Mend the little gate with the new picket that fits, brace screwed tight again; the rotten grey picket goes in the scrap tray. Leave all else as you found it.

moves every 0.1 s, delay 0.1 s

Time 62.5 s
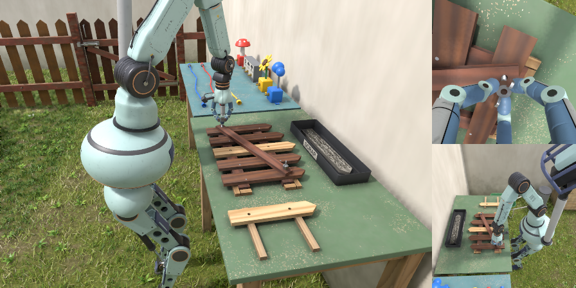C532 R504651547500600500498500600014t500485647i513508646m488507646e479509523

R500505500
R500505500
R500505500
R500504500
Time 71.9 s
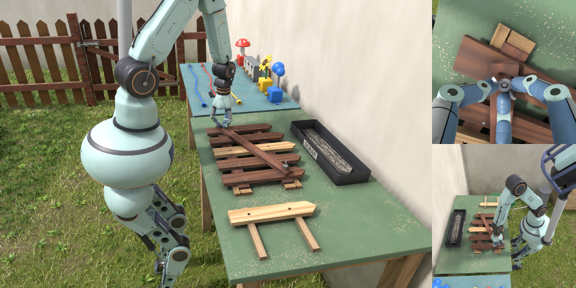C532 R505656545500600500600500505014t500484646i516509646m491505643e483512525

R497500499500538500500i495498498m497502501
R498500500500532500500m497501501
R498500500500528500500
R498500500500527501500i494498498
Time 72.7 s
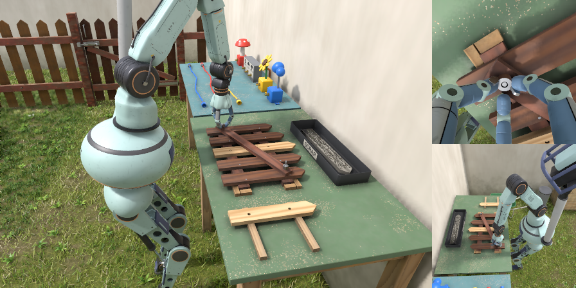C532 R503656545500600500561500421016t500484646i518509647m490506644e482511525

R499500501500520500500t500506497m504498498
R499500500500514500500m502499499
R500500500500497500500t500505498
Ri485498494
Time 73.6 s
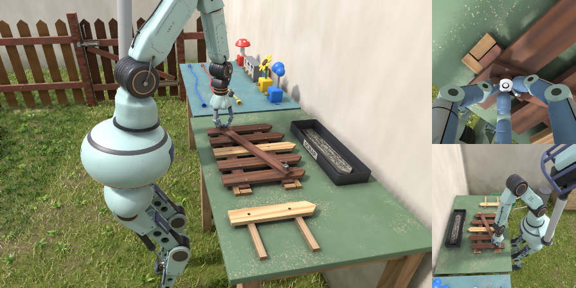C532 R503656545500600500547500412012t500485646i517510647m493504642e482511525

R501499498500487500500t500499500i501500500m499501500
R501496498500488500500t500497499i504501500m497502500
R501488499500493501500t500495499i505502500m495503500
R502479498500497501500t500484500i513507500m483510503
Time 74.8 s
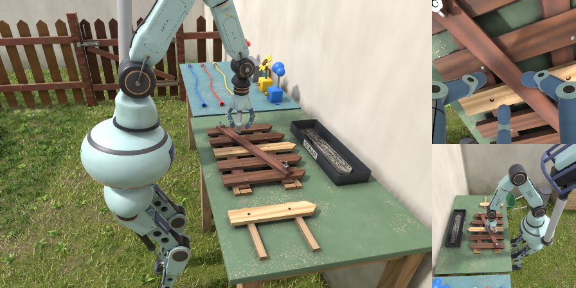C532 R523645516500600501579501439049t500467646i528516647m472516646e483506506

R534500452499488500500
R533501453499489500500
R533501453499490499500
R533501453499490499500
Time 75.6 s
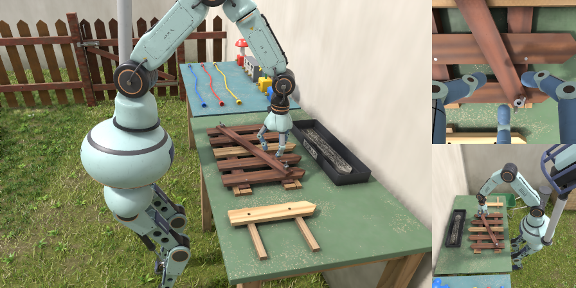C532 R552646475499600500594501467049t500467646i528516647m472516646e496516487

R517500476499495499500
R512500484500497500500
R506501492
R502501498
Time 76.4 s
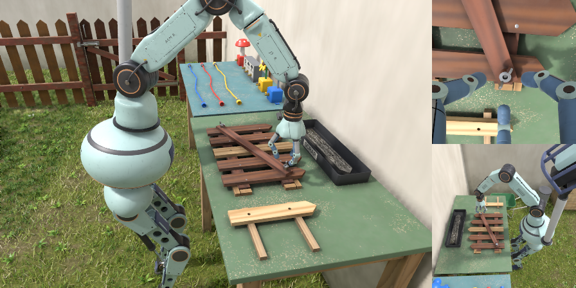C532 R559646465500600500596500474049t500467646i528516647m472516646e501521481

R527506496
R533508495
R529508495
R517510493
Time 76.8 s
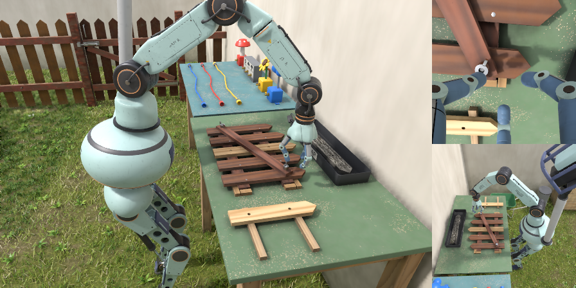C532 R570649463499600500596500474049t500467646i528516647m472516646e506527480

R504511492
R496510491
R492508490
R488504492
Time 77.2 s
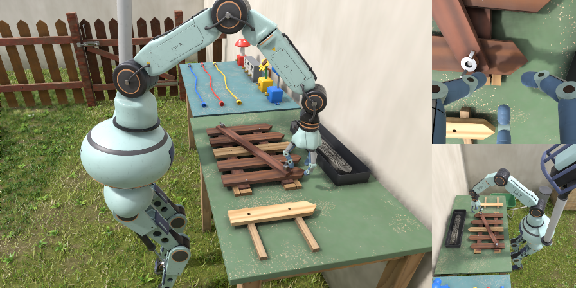C532 R571653459500600500596500474049t500467646i528516647m472516646e509533478

R485501495
R483500501
R483500507t500498501
R488500513
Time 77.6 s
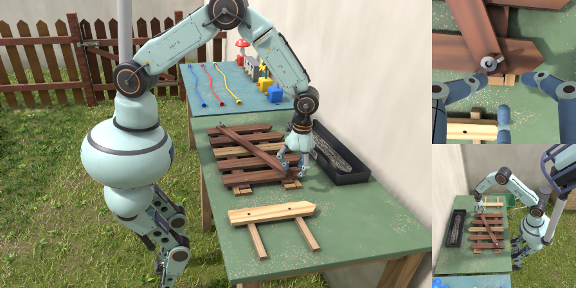C532 R565654458500600500596500474048t500469645i528516647m472516646e507530477

R493500516t500497502
R500500518
R506500517t500497501
R512501513
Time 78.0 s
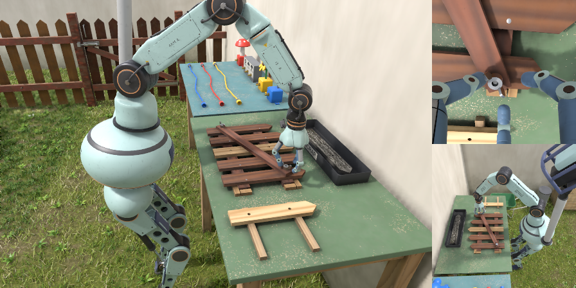C532 R563654465500600500596500474049t500467647i528516647m472516646e505527480

R516501508
R518500501501500500500
R517500495t500502499
R513500489t500504499
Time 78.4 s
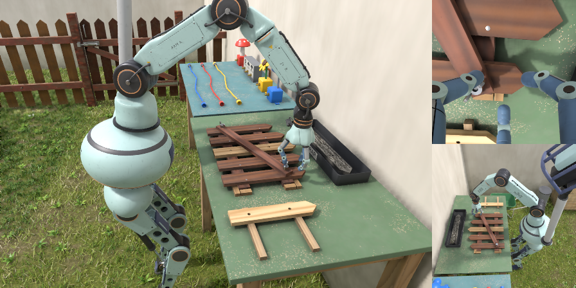C532 R569654467499600500597501474052t500463648i529516647m472516646e508530482

R509500484t500505499
R502500482t500506499
R496500482t500506499
R489500485t500504499
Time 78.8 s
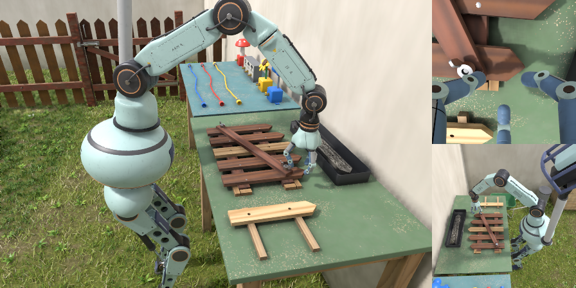C532 R572654461500600500596500474049t500467647i529516647m472516646e510533479

R484500489
R482500497t500499500
R483501504t500497501
R486501510t500495501
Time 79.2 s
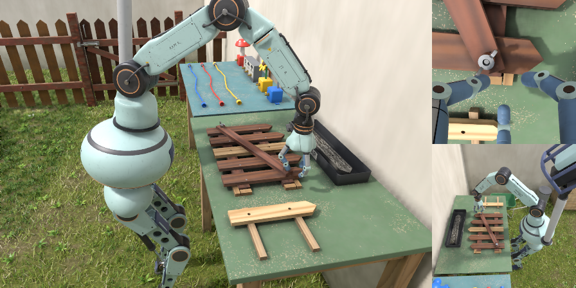C532 R565654458500600500596500474046t500472645i528516647m472516646e507530476

R490501514t500494501
R496501517t500494501
R503500518t500494501
R510500516
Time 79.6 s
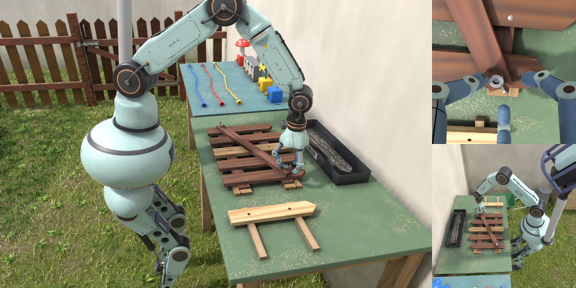C532 R562654464500600500597500474049t500467646i528516647m472516646e506528479

R515500511
R517500504
R517500498t500502500
R515500492t500504500
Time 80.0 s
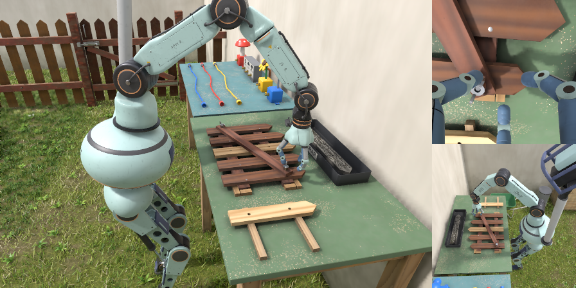C532 R568654468500600500597501474053t500462647i529516647m472516646e508530482

R511500486t500505500
R505500483t500507499
R499500482t500507499
R492501483t500506499
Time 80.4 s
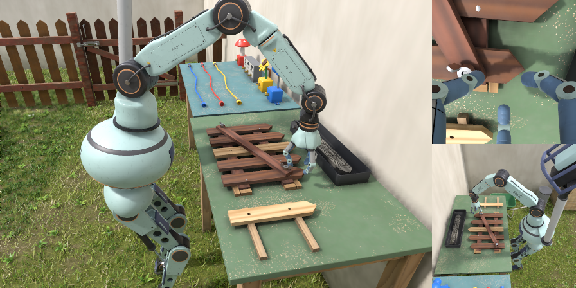C532 R572654462500600500596500473050t500466647i529516647m472516646e510533479

R486501486
R483500494
R482500501t500498500
R484501507t500496501
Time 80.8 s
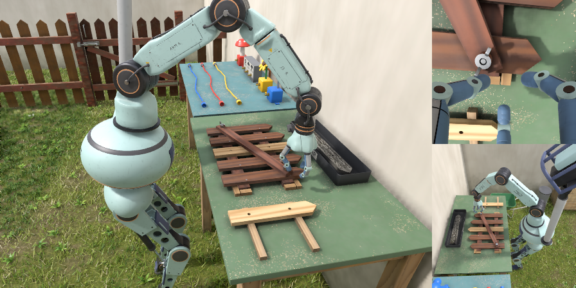C532 R566654458500600500596500474046t500472646i528516647m472516646e508531476

R488500512t500494501
R495500516t500493501
R500501516t500493501
R496502507
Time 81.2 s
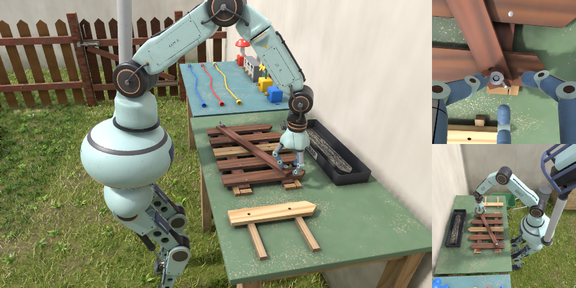C532 R562654463500600500597500474048t500468646i529516647m472516646e506528479

R489502496
R491501494t500500501
Rt500502500
hold
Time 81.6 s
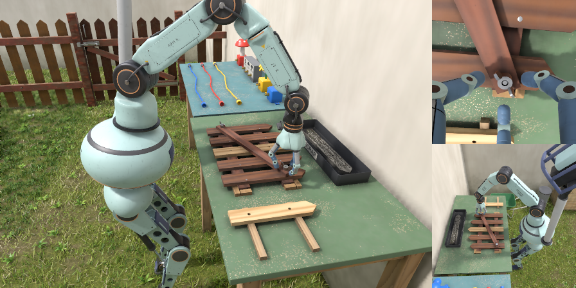C532 R559655463500600500597500474051t500465647i529516647m472516646e505527479

hold
R500502500t500507500i495497500m504498501
R501504500t500513500i489494500m510495501
Rt500513500m510494500
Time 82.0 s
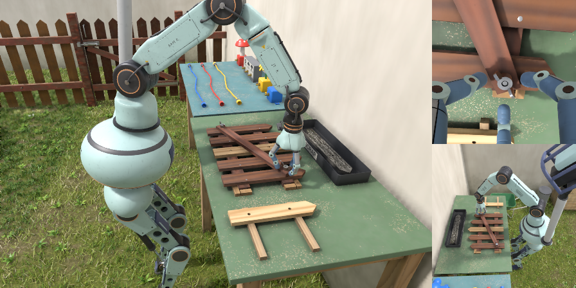C532 R559656463500600500597500474045t500470647i527515647m473515647e505527479

Ri490494500m511494500
Rt500505498i494497498m506496498
Rt500504500i496498500m504498500
Rt500505498i495497497m505497497
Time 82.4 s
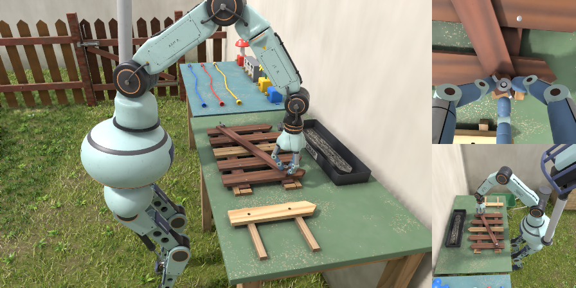C532 R560656463500600500597500474021t500481646i516510646m484509646e505527479

R500500500499502500500t500509497i489493495m510494495
R499500500499512500500t500512494i485491491m513492492
R498500500500523500500t500510495i487492493m509495495
R497499499501534500500t500509496i489492494m504498498
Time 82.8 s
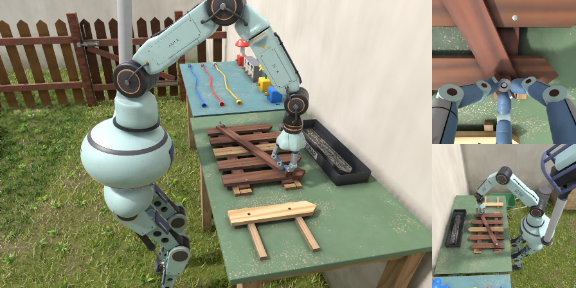C532 R559656463500600500592500462009t500484646i512510645m495503641e505527479

R497499500500542500500t500506498i495492497m497502503
R497499501500546500500t500504499i497493498m495503504
R497500502500546500500i497494498m495503503
R497500502500546500500i497494498
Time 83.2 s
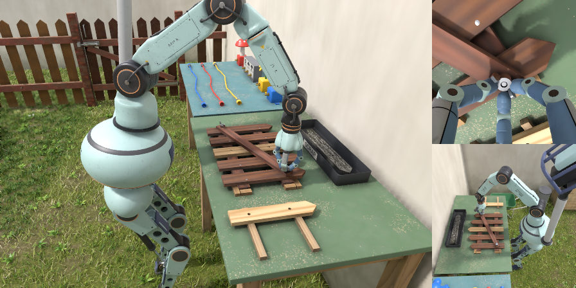C532 R558656463500600500552500415012t500483646i514509646m493504643e505527479

R497500503501545500500t500504498i498496498m497502501
R498500502501539500500t500503499i499496499m497502501
R499500502500532500500
R500500502500528500500i497497499
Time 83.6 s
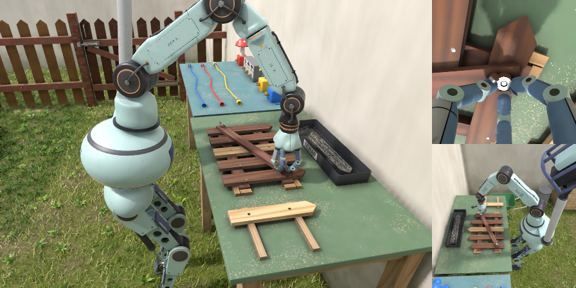C532 R557656464500600500493500400016t500483647i516508646m489506644e504526479

R501500502500527500500t500504498i495497498m500499500
R501500502500527500500m501499500
R501500502500527500500i493498497
R500500502500528500500
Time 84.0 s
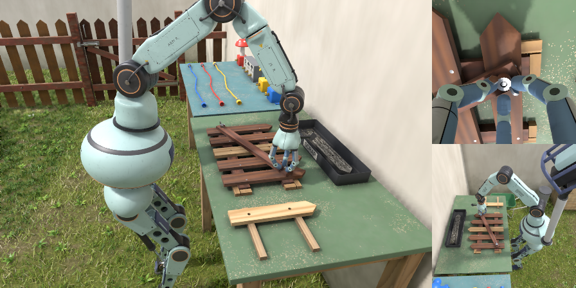C532 R557656465500600500453500412017t500483647i517508647m489506645e504526480

R501500501500528500500
R501500501500528500500i492498497
R501500502500528500500m501500499
R501500502500528500500i489499496
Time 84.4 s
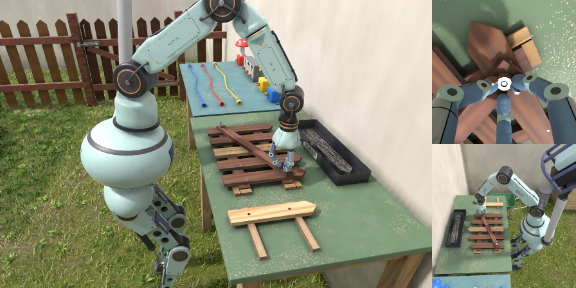C532 R557656466500600500421500439017t500483646i519508647m489506644e504525481

R502500501501526500500i487500496m502499499
R502500500501522500500t500504498i485500495
R501500499500517500500i484500495m502499499
R501500499500510500500
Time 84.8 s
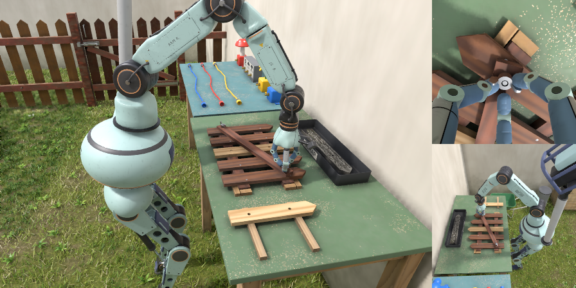C532 R557656467500600500405500469016t500484646i521508647m491505643e504526481

Rt501503499
Rt501502499
hold
R500500498501500500500t501501499i487500496
R500500497501495500500t500501500i496500499
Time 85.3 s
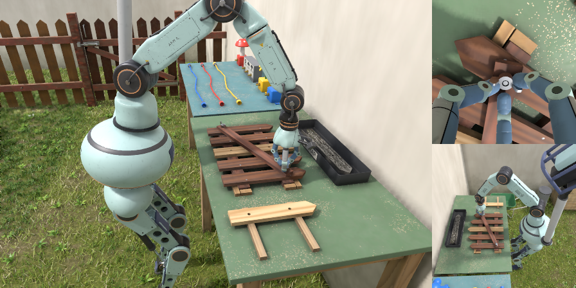C532 R557656467500600499404500474015t500485646i522508648m492505643e504526481

R499500497500490500500t500499500i501500500m499501500
R499499497500488500500t500497500i503502500m497502500
R500497497501488500500t500495500i505503500m495503501
R500487498501492500500t500481500i512509500m483510503
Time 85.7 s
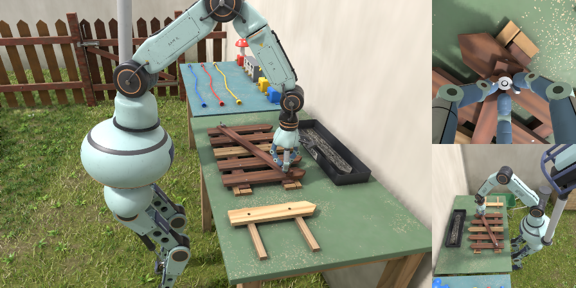C532 R557656467500600500408500460019t500482646i523509647m491506643e504525481

R499475499t500472499i516512499m475514503
R492464501500499500500t500470498i512510499m478513502
R482458503500499500500t500486499i506506499m485508501
R470457506500498500500t500499501
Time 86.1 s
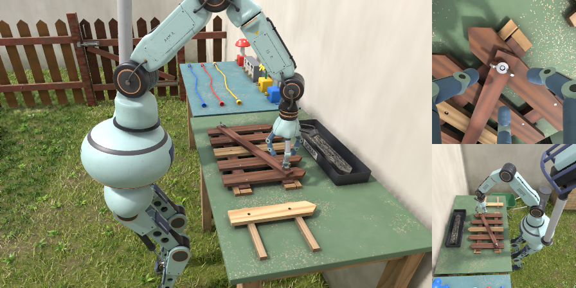C532 R555644467500600500410500455068t500453645i537520647m468519646e499519482

R461459507500498501500t500505502
R461465507500498501500m498501500
R467471506
R475479504500499501500t500501500
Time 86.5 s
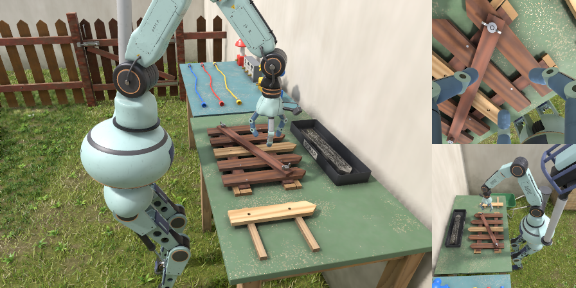C532 R539627470501600500412501453070t500456647i537521647m463521646e481504486

R483486502500499501500
R492493501
hold
hold
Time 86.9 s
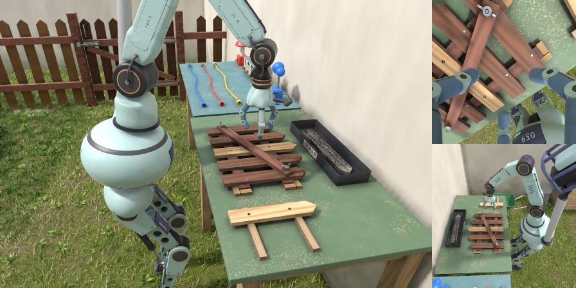C532 R533622471500600500412500452070t500457647i537521647m463521646e472499488

hold
R500500500
hold
hold
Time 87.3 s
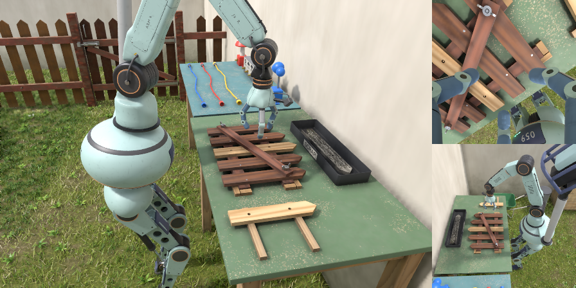C532 R533622471500600500412500452070t500457647i537521647m463521646e472499488

hold
hold
hold
hold
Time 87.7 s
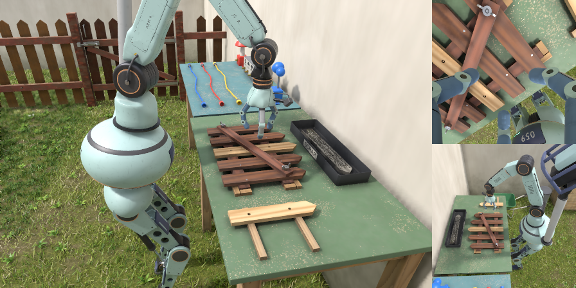C532 R533622471500600500412500452070t500457647i537521647m463521646e472499488

done
